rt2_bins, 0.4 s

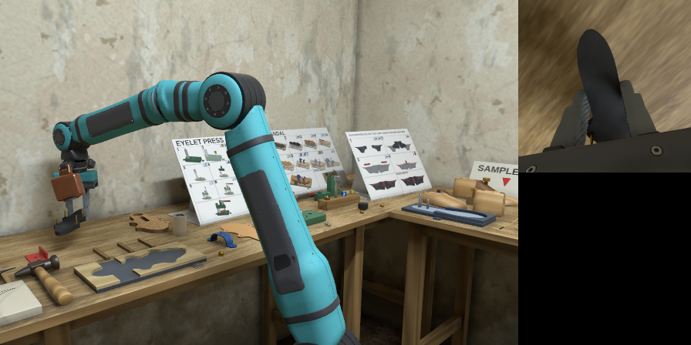R 830 -24 69, 0 0 -100, -82 -57 0, 33. Camera -189 782 386, 46 -87 -17, -89 -46 0

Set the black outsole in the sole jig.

0 101 141 141 128 128 26 201
